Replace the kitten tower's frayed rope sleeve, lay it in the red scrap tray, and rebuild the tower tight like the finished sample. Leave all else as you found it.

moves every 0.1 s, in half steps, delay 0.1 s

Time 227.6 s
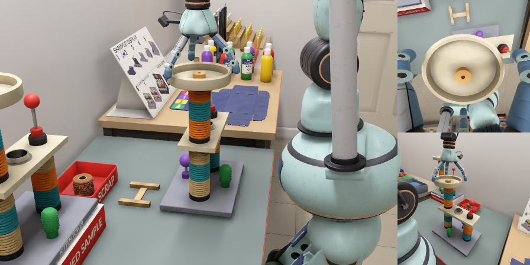C524 R500577525500600501567499574142t500404638i584548638m416548638e579481531

R500492500498390499500t500512508
R500498500498392499500t500511506i490494507m510494507
R500500500500390500500t500509502i490494503m511494503
R500500500500390500500t500508501i490494502m511494502
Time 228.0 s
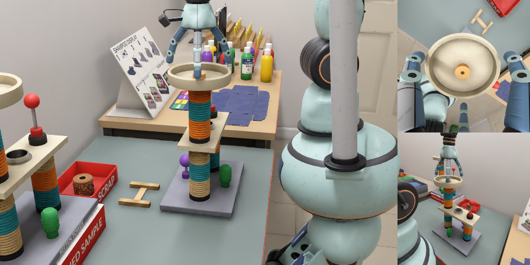C524 R500575525501600500492500600142t500416646i574543645m426543645e580481531

R500500500498390499500t500505500i489494501m511493501
R500500500498392499500t500503500i490494500m510494500
R499500502500390500500t500505500i490495500m509494500
R500500500500392500500t500509500i491495500m509495500
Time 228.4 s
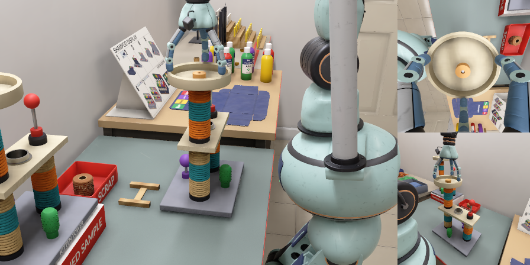C524 R500575525501600500421500561128t500424647i561535647m440535647e580481531

R500500500498390499500t500510500i490494500m510495500
R500500500498390499500t500509500i491494500m510495500
R500500500500388500500t500508500i491494500m510495500
R500500500500392500500t500508500i490494500m510494500
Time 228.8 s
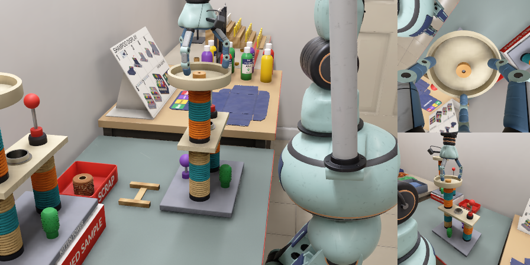C524 R500575525501600500401501483103t500435647i549528647m451529647e580481531

R500500500500392500500t500508500i490495500m510494500
R500500500498390499500t500509500i490494500m510494500
R500500500498388499500t500509500i495498500m504497500
R500500500500388500500t500509500i495497500m505497500
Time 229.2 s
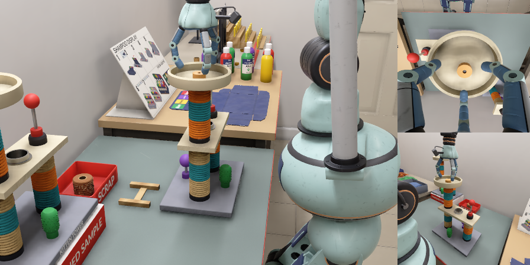C524 R500575525500600500444500417079t500445647i538522647m462522647e580481531

R500500500499388502500t500510500
R500500500499392502500t500511500
R500500500500388500500t500504499i493496498m507496498
R500500500500390500500t500503500i499499500m501500500
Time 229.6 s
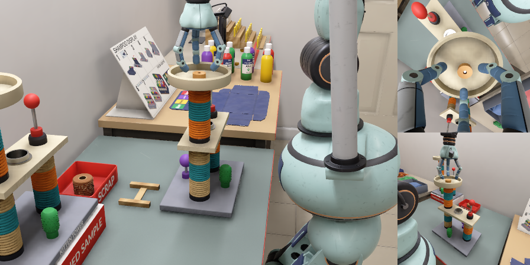C524 R500575525500600500523500403064t500457647i534520647m467519647e581481531

R500500500500390500500t500502500m499500500
R500500500500388500500t500503500
R500500500500392500500t500504500i498499500m502499500
R500500500500428500500t500503499i495498499m505497499
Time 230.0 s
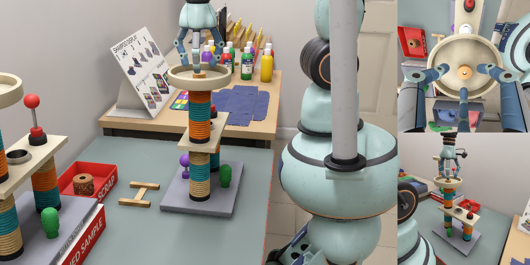C524 R500575525500600500587500451060t500461647i532518647m468519647e580481531

R500500500500472500500t500503500i497499500m502499500
Rt500506498i493496498m506497498
R500502500t500502500i500500501m500500501
R500512500i501500500
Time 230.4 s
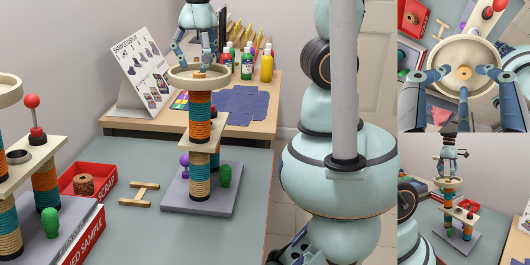C524 R500575525500600500598500482051t500465646i528517646m471517646e580481531

R500524500m498501501
R500528500
R500528500t500503500i497498500m504498500
R500520500t500511500i490494500m511494500
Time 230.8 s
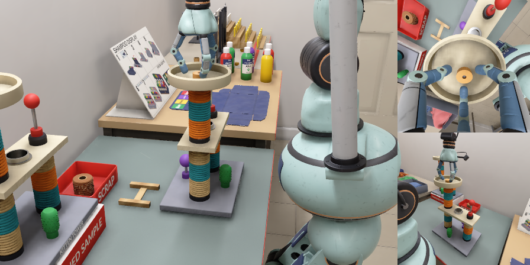C524 R500579525500600500598500482051t500466646i529517646m471517647e579481531

Rt500511500
Rt500511500i490495500m511494500
Rt500502500i496499499m504498499
Rt500507497i488494495m511494495
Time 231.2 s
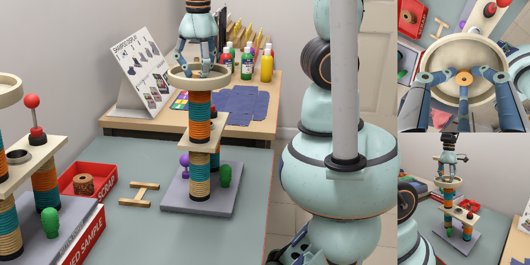C524 R500580525500600500598500481033t500477646i522512647m478512647e578481531

Rt500512494i483491491m517490491
Rt500515493i481490490m520488489
R499506502500502500500t500513494i483490491m519488490
R499504502500534500500
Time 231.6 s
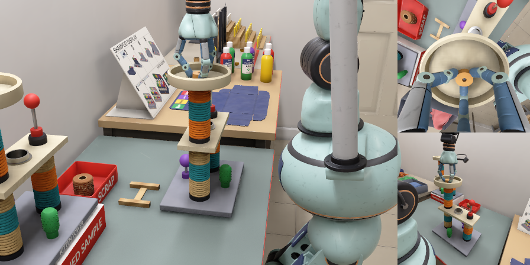C524 R500581525500600500598500481027t500480645i519510645m480512645e578481531

R499504502500576500500m518489491
R499504502503602499500
R499504502501608498500
R499504502500608500500
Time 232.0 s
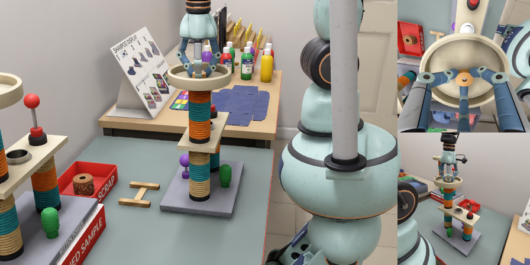C524 R500581525500600500580500440027t500480645i519510645m481512645e578481531

R497506501502608501500i482492491m517488491
R498506499502608501500
R497504501500608500500
R497504501500608500500
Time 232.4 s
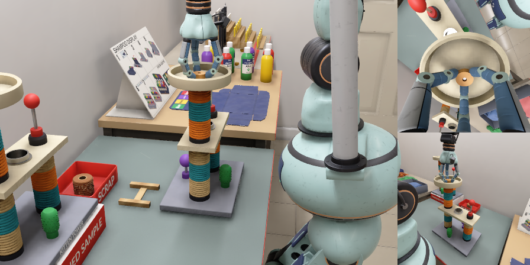C524 R501581525500600500513500401026t500480645i520509645m481512645e578481531

R497506501500608500500
R496506500500606500500
R496504500500608500500i480493491m515487492
R496506500503608499500
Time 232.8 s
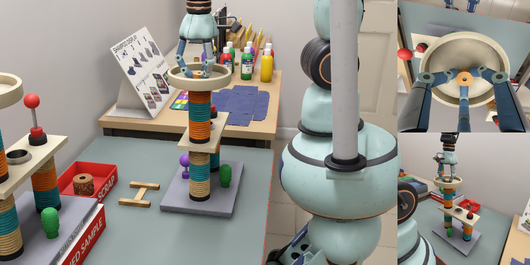C524 R501581525500600500438500421026t500480645i520509645m482511645e578481531

R495506502502608501500
R497506503500610500500
R497506503500608500500
R497506503502606501500
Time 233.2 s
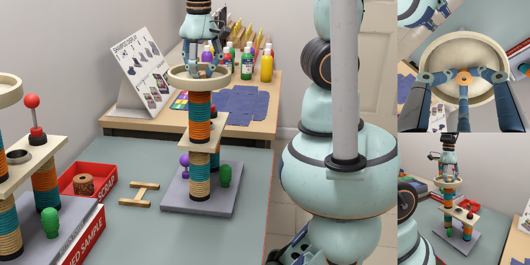C524 R501581525500600500401500489026t500479645i520508645m482510645e578481531

R497506503502608501500i479496491m514488492
R497506503500610500500
R495506502500610500500i478499491m512487492
R495506502502608501500
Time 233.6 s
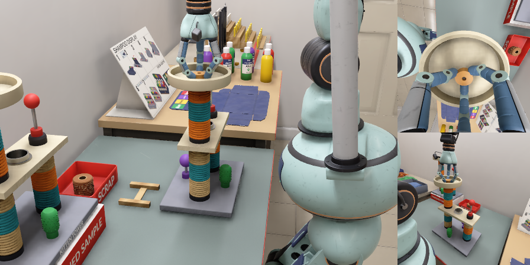C524 R501581525501600500422501562026t500478645i521505645m483511645e578481531

R497506503502610501500i478503492m511483492
R498506504502608501500
R498506504502608501500t500514494i479505492m510480491
R498506504502610501500
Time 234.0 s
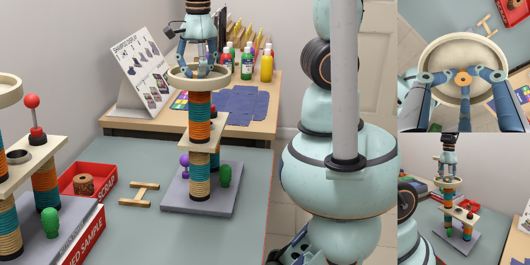C524 R500581525501600500489500599025t500479645i520503644m484514645e577481531

R498506504502608501500i479508493m509477491
R498506504500574500500i479509493m508475490
R499506502500534500500
R501506503i479511494
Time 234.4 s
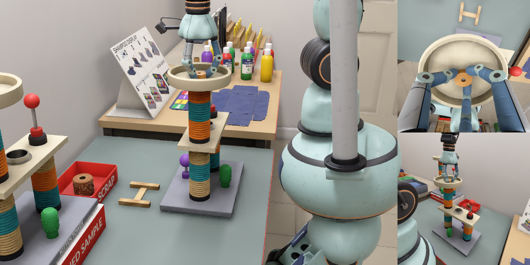C524 R500581525500600499554500584026t500479645i519501644m486517645e577481530

hold
Rt500513495i490498496m511481492
Rt500506498i497497498m503491497
Rt500499500i502498500m499500500
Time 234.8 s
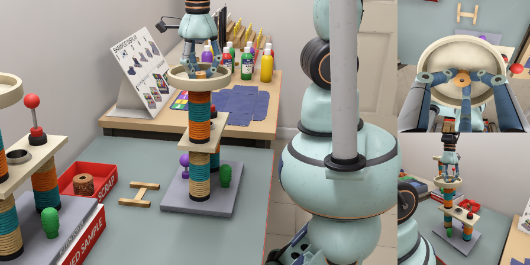C524 R500581526500600499557500582026t500478645i512513644m485517645e578481530

Rt500497500i503499500m497501500
Rt500495500i505501500m495502500
Rt500485501i516506501m485505501
Rt500482502i520508502m482506502
Rt500480502i519507502m481505502
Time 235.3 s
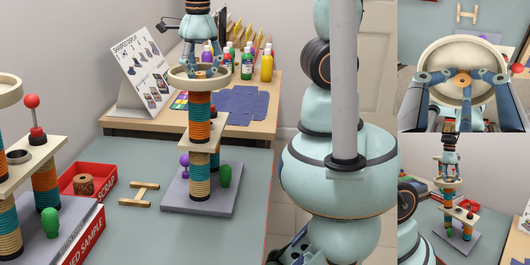C524 R500581526500600500558500582034t500474644i518514644m482519644e578481530

Rt500484502i516505502m483503502
Rt500488501i512504502m486501502
Rt500497500i503500501m496497501
Rt500510499i490494499m510492499
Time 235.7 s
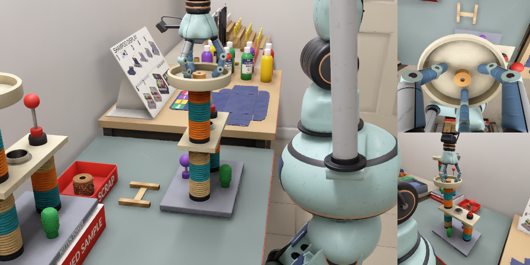C524 R500581526500600500558500581067t500455646i534519645m465522646e578481530

Rt500520497i481489495m520488495
Rt500520496i477488493m524486493
R500504500t500515496i485492495
R502484501t500492503i513508505m488507504
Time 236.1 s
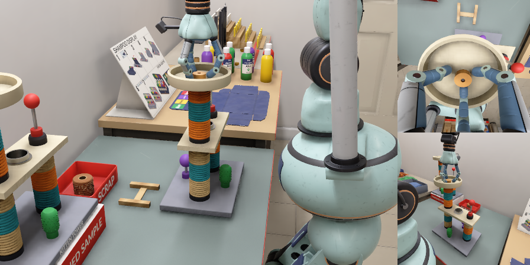C524 R500581525500600500558500581036t500469644i520511642m478512643e578481530

R498460499t500489504i517511506m486509505
R498434499t500477504i527517505m473516504
R500418500t500485501i516510501m484510501
R500410500t500490500i509505500m492505500
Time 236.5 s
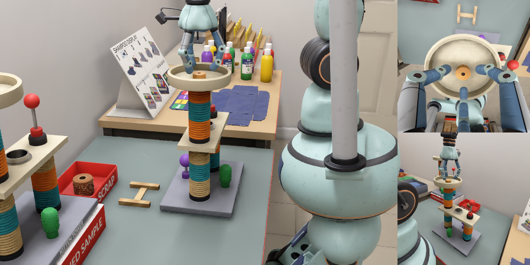C524 R500573525500600500558500581061t500462647i533519647m466520647e581481531

R500412500m500500499
R498428499
R498448499
R500472500
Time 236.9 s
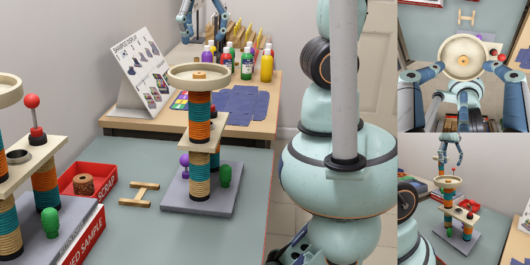C524 R500555525500600500558500581081t500452647i542524647m458524647e586481531

R500490500
hold
hold
hold
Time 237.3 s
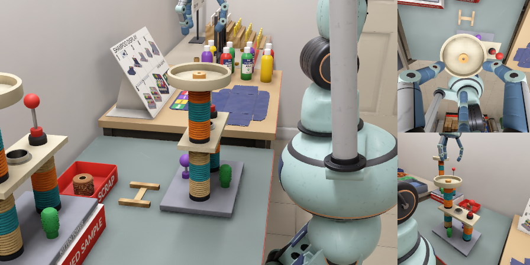C524 R500551525500600500558500581081t500452647i542524647m458524647e586481531

hold
hold
hold
hold
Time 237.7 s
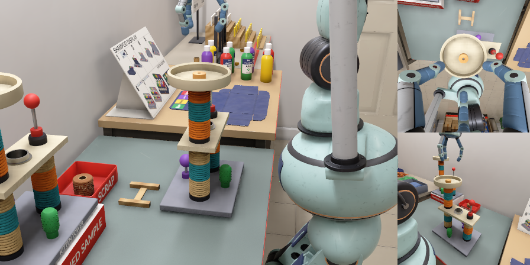C524 R500551525500600500558500581081t500452647i542524647m458524647e586481531

hold
hold
hold
hold
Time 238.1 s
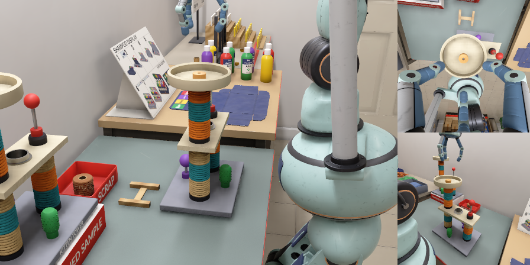C524 R500551525500600500558500581081t500452647i542524647m458524647e586481531

done
